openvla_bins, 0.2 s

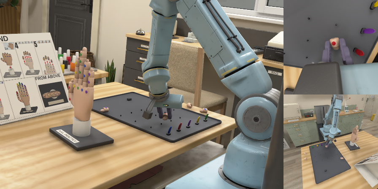R 74 72 1361, 15 75 65, 95 7 -30, 21. Base. Camera 466, 10 -96 -27

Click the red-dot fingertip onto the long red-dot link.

128 126 124 118 102 86 0 128 128 128
